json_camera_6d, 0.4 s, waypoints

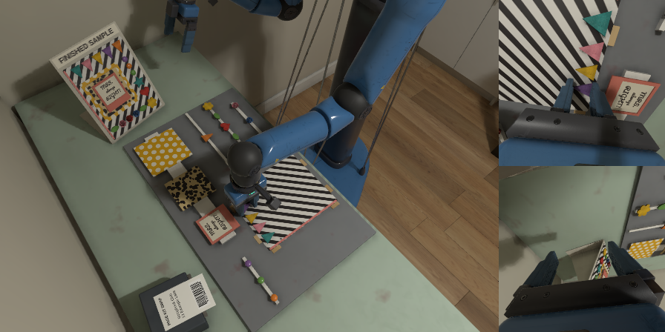R -222 -391 1125, -30 68 67, 59 68 -43, 94. L -8 105 961, 1 54 84, -80 51 -32, 33. Base. Camera 1692, 0 -54 -84
{"right": {"position": [-0.222, -0.391, 1.125], "rotation": [0.748, -0.265, 0.608, 0.593, 0.679, -0.433], "gripper": 0.094}, "left": {"position": [-0.008, 0.105, 0.961], "rotation": [0.596, 0.674, -0.436, -0.803, 0.505, -0.316], "gripper": 0.033}, "base": [0.000, 0.000, 0.000]}

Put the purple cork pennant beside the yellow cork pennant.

{"right": {"position": [-0.222, -0.391, 1.125], "rotation": [0.748, -0.265, 0.608, 0.593, 0.679, -0.433], "gripper": 0.094}, "left": {"position": [-0.008, 0.105, 0.961], "rotation": [0.596, 0.674, -0.436, -0.803, 0.504, -0.317], "gripper": 0.048}, "base": [0.000, 0.000, 0.000]}
